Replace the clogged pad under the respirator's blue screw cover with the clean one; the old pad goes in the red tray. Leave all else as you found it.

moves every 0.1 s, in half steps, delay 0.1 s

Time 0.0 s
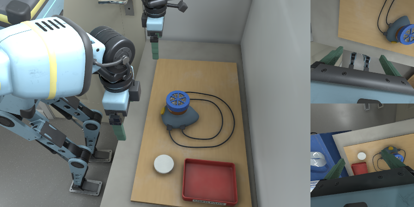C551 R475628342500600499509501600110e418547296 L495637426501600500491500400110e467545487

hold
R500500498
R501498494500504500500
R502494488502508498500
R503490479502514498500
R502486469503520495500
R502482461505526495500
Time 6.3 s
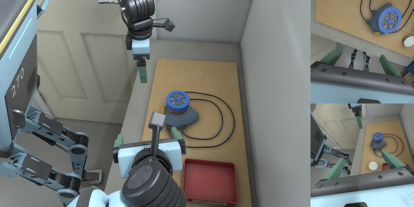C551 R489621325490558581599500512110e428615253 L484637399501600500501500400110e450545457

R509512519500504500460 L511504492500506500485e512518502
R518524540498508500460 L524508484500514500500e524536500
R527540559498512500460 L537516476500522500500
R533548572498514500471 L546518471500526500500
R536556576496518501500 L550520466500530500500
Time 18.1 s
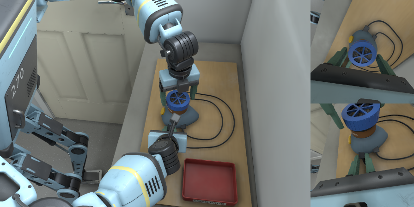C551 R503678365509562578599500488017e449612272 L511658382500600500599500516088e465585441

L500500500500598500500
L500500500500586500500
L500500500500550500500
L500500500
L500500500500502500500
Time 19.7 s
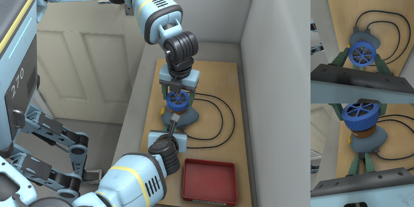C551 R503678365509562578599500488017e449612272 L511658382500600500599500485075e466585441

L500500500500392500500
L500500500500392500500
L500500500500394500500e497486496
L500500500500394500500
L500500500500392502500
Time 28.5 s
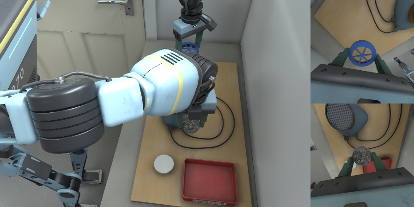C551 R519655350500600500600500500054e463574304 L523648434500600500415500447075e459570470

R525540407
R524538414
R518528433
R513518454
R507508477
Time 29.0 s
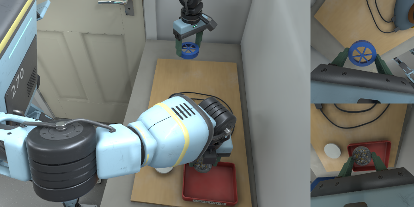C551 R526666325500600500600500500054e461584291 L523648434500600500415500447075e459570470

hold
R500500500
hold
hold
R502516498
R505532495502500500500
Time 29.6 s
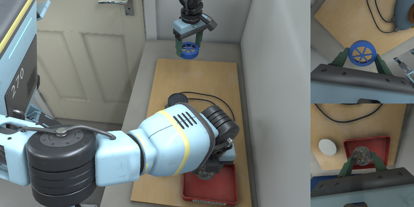C551 R527667322500600499600500500054e461585291 L523648434500600500415500447075e459570470

R504546497
R502548500
R500542500
R500530500
R502514500
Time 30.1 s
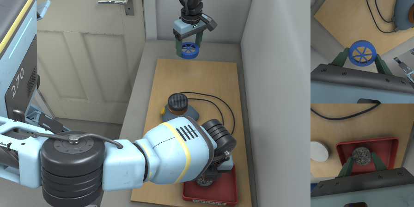C551 R527678322500600500600500501054e462592293 L523648434500600500415500447075e459570470

hold
hold
hold
R500484500
R500466500
R502450500e497466494
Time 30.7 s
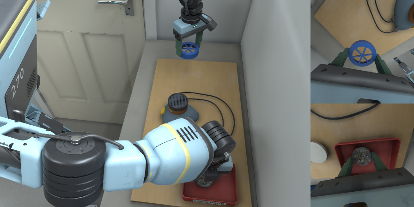C551 R527678322500600500600500501054e462593293 L523648434500600500415500447075e459570470

R504446499e498466498
R512458500e503482508
R520480499
R514496500
hold
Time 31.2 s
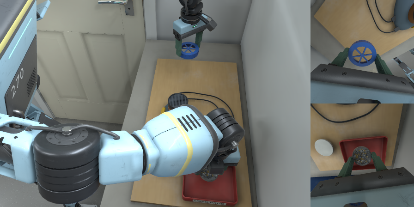C551 R530667322500600500600500500054e462587294 L523649434500600500415500447075e459570470

hold
hold
R500500500
hold
hold
R488510500
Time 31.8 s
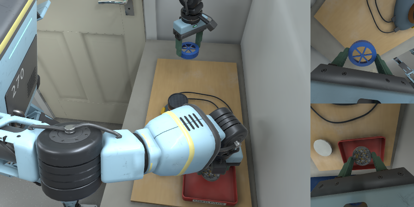C551 R531667322500600500600500500054e463587294 L523648434500600500415500447075e459570470

R478524501
R482540501
R494550499
R498546500
R500532500
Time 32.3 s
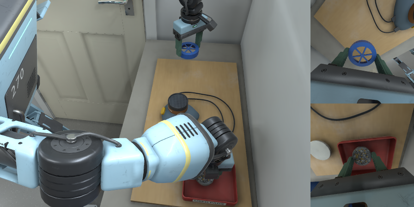C551 R527677322500600500600500501054e462592293 L523648434500600500415500447075e459570470

R500516500
hold
hold
hold
R502500500500500500516
hold
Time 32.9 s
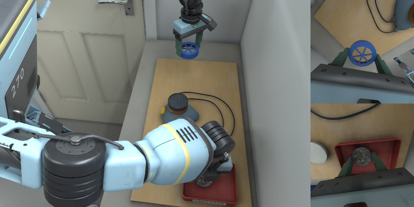C551 R527679322500600500600500501054e462593293 L523648434500600500415500447075e459570470

hold
hold
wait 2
R500488500
R500466500e497474496
R488448504e494458487
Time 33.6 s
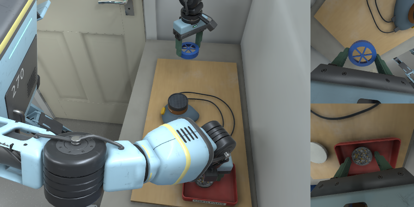C551 R527677322500600500600500501070e462591293 L523648434500600500415500447075e459570470

R466442513500498500500e488446473
R441456525500496502500
R422478534500496502500e478468459
R415496537498496500500e480486462
R417502539498496500500
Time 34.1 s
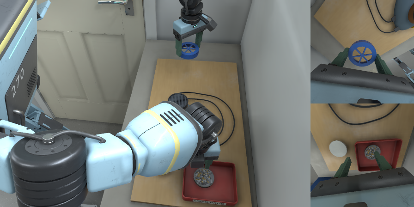C551 R516667327500600500600500503070e458581285 L523648434500600500415500447075e459570470

R428500533500496500500
R449500522
R470500515500498502500
R489500506
hold
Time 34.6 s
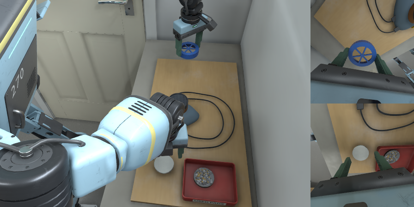C551 R499667335501600500600499506070e455578280 L523648434500600500415500447075e459570470

R500500500
hold
hold
R497516496500500500497
R497530492
R497540492
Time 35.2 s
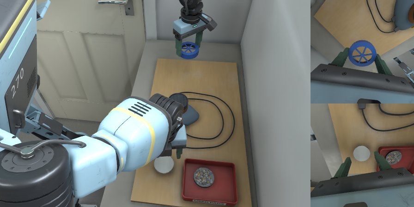C551 R498669334500600500600500506067e455579280 L523648434500600500415500447075e459570470

R497538494
R497532496e505512505
R500522498
R500512500
hold
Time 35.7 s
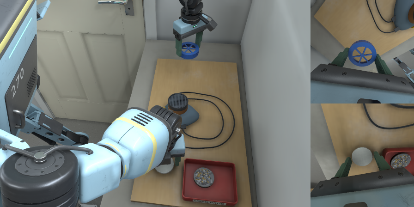C551 R498677333500600500600500506067e456584281 L523648434500600500415500447075e459570470

hold
hold
R500500500500500500497
R500500500500500500496
hold
R500500500500500500497
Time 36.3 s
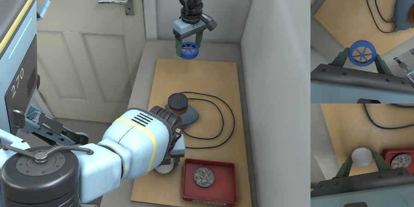C551 R498678333500600500600500506063e456584281 L523648434500600500415500447075e459570470

hold
R500500500500500500497
hold
hold
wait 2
R500500500500500500497
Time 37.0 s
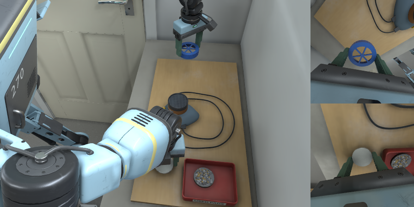C551 R498678333500600500600500506058e456584281 L523648434500600500415500447075e459570470

R500500500500500500496
R500500500500500500509
R500500500500500500497
hold
hold
R500500500500500500496
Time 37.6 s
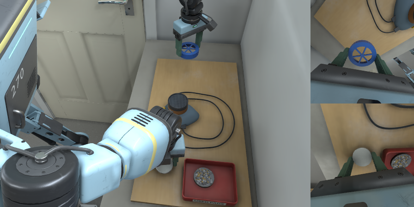C551 R498678333500600500600500506054e456584281 L523648434500600500415500447075e459570470

R500500500500500500509
R500500500500500500497
hold
hold
R500500500500500500496
R500500500500500500509
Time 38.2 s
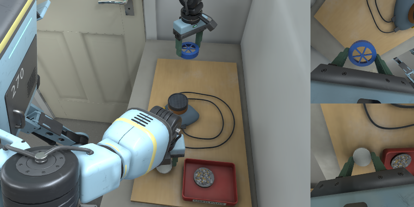C551 R498678333500600500600500506051e456584281 L523648434500600500415500447075e459570470

R500500500500500500497
R500500500500500500496
R500500500500500500509
R500500500500500500497
hold
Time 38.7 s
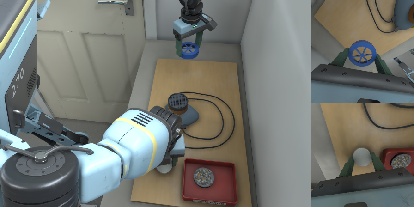C551 R498678333500600500600500506050e456584281 L523648434500600500415500447075e459570470

R500500500500500500509
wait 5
R500482500
R501460504
R505440518
R509432535e503464518
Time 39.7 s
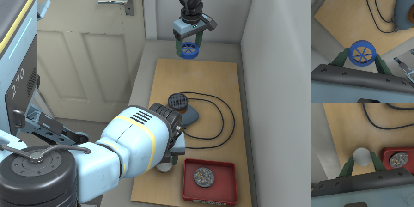C551 R498672334500600500600500506051e456580280 L523648434500600500415500447075e459570470

R517436558e514468540
R522444578e523474561
R523452586500498502500
R525454587
R525460589
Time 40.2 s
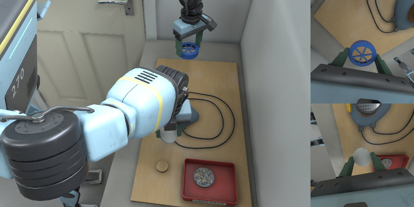C551 R503657350500600500600500506051e460574292 L523649434500600500415500447075e459570470

R526470593
R526482591e517506586
R525492585e511506585
R520496564
R512496543
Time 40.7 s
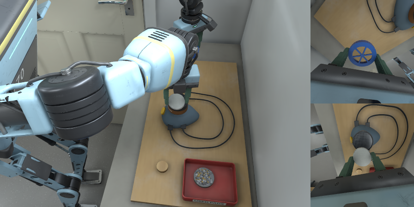C551 R510650376499600500600501507051e465576319 L523648434500600500415500447075e459570470

R505498521
hold
hold
hold
R500500500500498500500
hold
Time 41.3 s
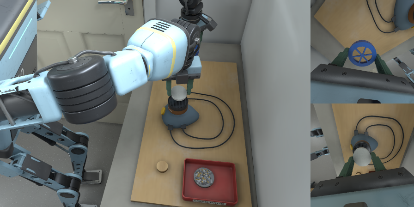C551 R511649380500600500600500507051e465576321 L523648434500600500415500447075e459570470

hold
R502518500
R502534502
R500536502
R500530502
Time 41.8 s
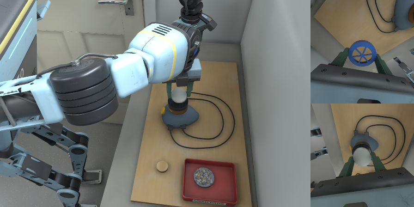C551 R512653381500600500600500507051e466579322 L523648434500600500415500447075e459570470

R500524502
R500516500
R500508500
hold
hold
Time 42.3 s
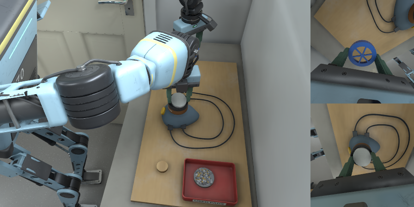C551 R512659381500600500600500508051e466582322 L523648434500600500415500447075e459570470

R500500500500500500519
hold
hold
hold
hold
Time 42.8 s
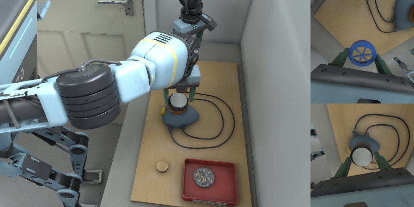C551 R512659381500600500600500508070e466582322 L523648434500600500415500447075e459570470

hold
R500478500
R499458496502502500500 L499500496
R496460486512502500500e494470462 L494500477500502500500
R493478477522504501500e494484434 L489502453500504500500
R491490469529506502500 L483502428500508500500
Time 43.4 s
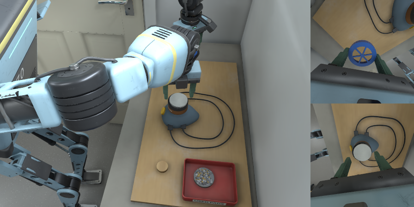C551 R511651378500600509600499506070e465577314 L522648429500600500415500448075e460569467

R491498465533506501500 L480504408500510500500
R489498467535506501500 L477504400500510500500
R489500465535506501500 L477504398500512500500
R489500465535506501500 L477504398500512500500
R489500465535506501500 L477504398500512500500
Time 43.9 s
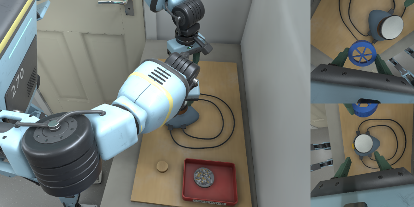C551 R508651370500593536600500500070e462582294 L517649405500600500410500456075e462569455

R491498465532506499500 L477504402500512500500
R491498465532506499500e463532429 L481502410498510500500
R490498463534506499500e457536430 L484502432498506500500
R490498463534506499500e456542436 L489502453500504500500
R493496465532506497500 L496500476
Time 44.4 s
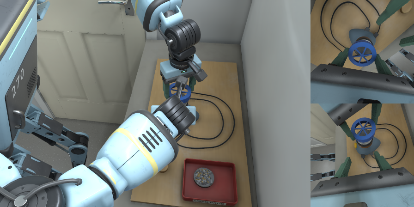C551 R505651360504577564600500494070e452591273 L512650382500600500407500464075e463572438

R491498469528504498500 L499502494500502500500
R494496477522504499500
R498498484516504500500
R497500492
R498502498502500500500
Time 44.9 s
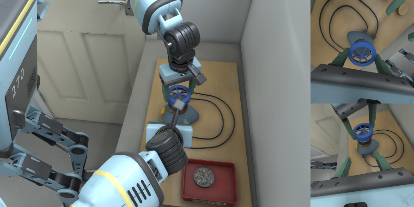C551 R504650353508562578600500490070e442600261 L512650380500600500406500465075e463573435

R500500502
hold
hold
hold
Re502490502
Re505478503
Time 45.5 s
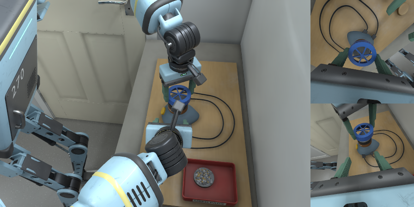C551 R503650354508562578600500490070e442600261 L512650380500600500406500465075e463573435

Re507470505
Re507468505
Re507466505
Re507468507
Re505474505
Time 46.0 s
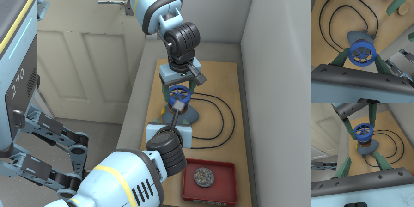C551 R503650353508562578600500490070e444593262 L512651380500600500406500465075e463573435

hold
hold
hold
hold
R500504502500500500468
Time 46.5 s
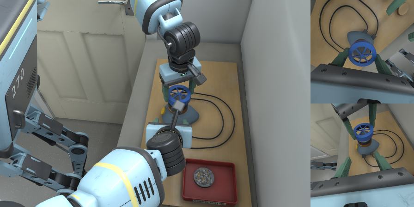C551 R503650353508562578600500490070e444590263 L512650380500600500406500465075e463573435

R501522506
R499544510e507536507
R498570516e508560511
R499584520
R499578522
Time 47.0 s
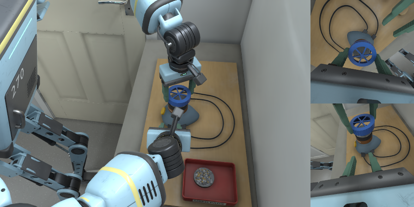C551 R503662356507562578600500491038e446597265 L512650380500600500406500465075e463573435

R501564522
R502546524
R502536526
R502526528
R502522526
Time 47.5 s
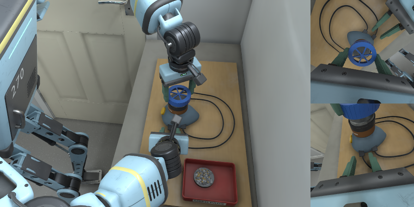C551 R503677364507562578600500491038e450609272 L512650380500600500406500465075e463573435

R502512516
hold
hold
hold
R500500498500500500462
hold
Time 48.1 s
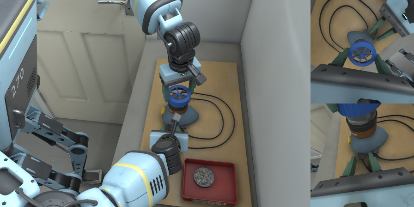C551 R504678366508562578600500490036e451610274 L512650380500600500406500465075e463573435

hold
hold
hold
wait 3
L499512506
L500522512
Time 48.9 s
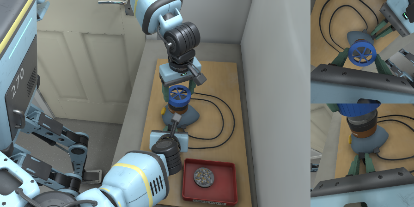C551 R504678366507562578600500491017e451610274 L512651380500600500406500465075e463573436

L501526510
L501522504
L500520500
L500516498
hold
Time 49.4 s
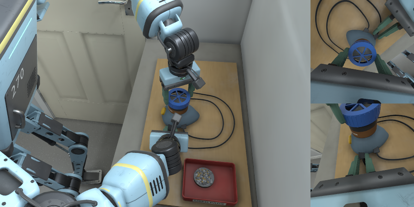C551 R504678366507562578600500491017e451610274 L512656382500600500406500465075e464575436

L500504500500506500500
L500504500500542500500
L500504500500582500500
L500504500500600500500
L500504500500602500500
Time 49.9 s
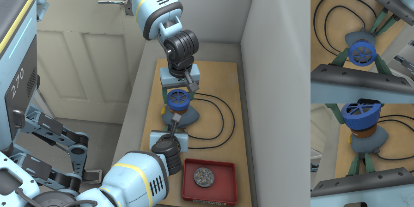C551 R504678366507562578600500491017e451610274 L512657382500600500400500505075e464578437

L500504500500602500500
L500504500498602500500
L500504500498604500500
L500504500500602500500
L500504500500602500500
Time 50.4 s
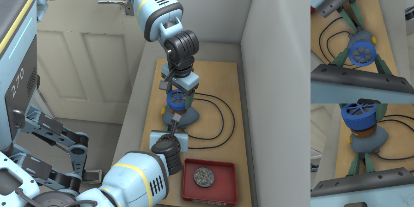C551 R504678366507562578600500491017e451610274 L512657382500600500446500584075e465582439

L500504500498604500500
L500504502498602500500e501506506
L500504502498602500500
L500504502498604500500
L500504500500604500500
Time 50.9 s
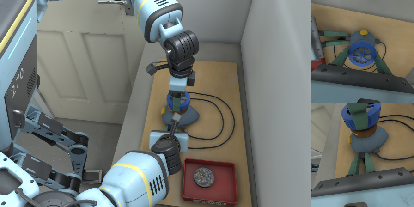C551 R504678366507562578600500491017e451610274 L512658382500600500538500592075e465584440

L500504502498602500500
L500504502498602500500
L500504502498604500500
L500504502500604500500
L500504502500602500500
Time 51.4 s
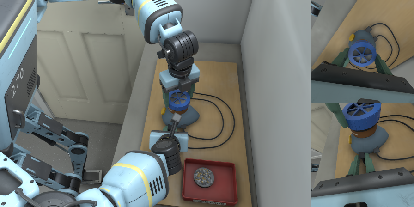C551 R504678366508561579600500491017e451610274 L512658382501600500595499530075e466587442

L500504502500602500500
L500504502500602500500
L500504502500602500500e500504502
L500504502500602500500
L500504502500604500500
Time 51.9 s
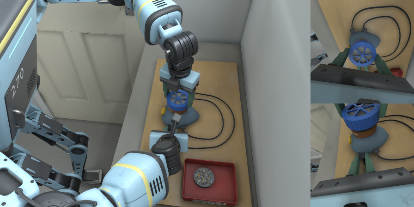C551 R504678366507561579600500491017e451610274 L512658382500600500580500440075e466589442

L500504502500602500500
L502504502500602500500
L502504502500604500500
L502504502500602500500
L502504502500602500500
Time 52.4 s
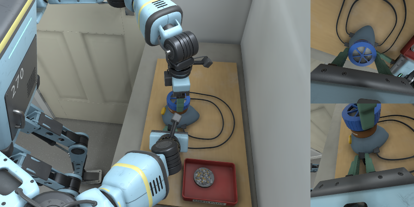C551 R504678366507561579600500491017e451610274 L512658382500600500497500400075e466591443

L502504502500596500500
L500504502500560500500
L500504502500522500500
hold
hold
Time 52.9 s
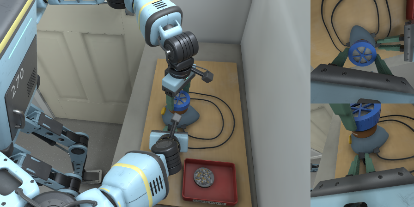C551 R504678366508561579600500491017e451610274 L512658382500600500437500422075e466592443

L502504502500500500513
hold
L500502500
hold
R500500500500500500500 L500498500500494500500
